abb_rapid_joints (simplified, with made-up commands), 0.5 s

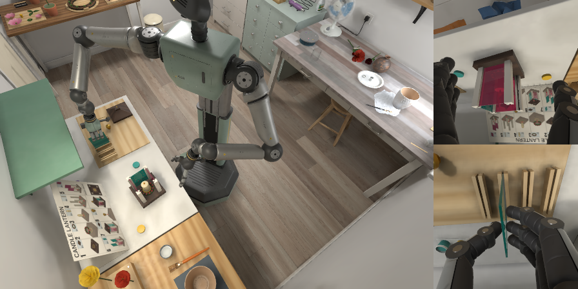R joints 84 80 -122 100 -45 -14 46, 411 -520 928, 15 -8 -99, 49 87 0, 3, tips 0 -13 145, 23 9 147, 0 8 147, -23 9 147. L joints 24 41 -57 124 -55 -52 -14, 403 46 969, 35 -36 -86, 76 65 4, 126, tips 0 76 145, 23 -74 147, 0 -74 147, -23 -74 147. Torso joints 922. Base. Camera 819 434 2105, -49 -21 -84, -44 90 3
T_ROB_R: MoveAbsJ [83.5,79.9,-122.0,100.0,-45.3,-14.2,46.2], v10, fine, tool0;
T_ROB_R: g_MoveTo 3.2;
T_ROB_R: Set_thumb [0.0,-13.4,145.4];
T_ROB_R: Set_index [23.0,9.3,146.9];
T_ROB_R: Set_middle [0.0,7.6,147.2];
T_ROB_R: Set_ring [-23.0,8.8,146.9];
T_ROB_L: MoveAbsJ [24.0,40.9,-57.3,123.7,-54.9,-52.4,-13.8], v10, fine, tool0;
T_ROB_L: g_MoveTo 126.1;
T_ROB_L: Set_thumb [0.0,75.7,144.9];
T_ROB_L: Set_index [23.0,-74.0,146.6];
T_ROB_L: Set_middle [0.0,-74.0,146.6];
T_ROB_L: Set_ring [-23.0,-74.0,146.6];
Set_torso [922.0];
Set_base [0.0,0.0,0.0];

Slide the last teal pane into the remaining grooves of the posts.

T_ROB_R: MoveAbsJ [85.5,81.9,-120.3,102.5,-49.0,-14.6,46.5], v40, fine, tool0;
T_ROB_R: g_MoveTo 0.0;
T_ROB_R: Set_thumb [0.0,2.6,138.1];
T_ROB_R: Set_index [23.0,0.7,143.3];
T_ROB_R: Set_middle [0.0,-2.6,142.8];
T_ROB_R: Set_ring [-23.0,-0.6,143.5];
T_ROB_L: MoveAbsJ [23.9,40.9,-57.3,123.8,-54.9,-52.4,-13.8], v10, fine, tool0;
T_ROB_L: Set_index [23.0,-74.1,146.5];
T_ROB_L: Set_middle [0.0,-74.1,146.5];
T_ROB_L: Set_ring [-23.0,-74.1,146.5];
Set_base [-0.1,0.2,0.0];
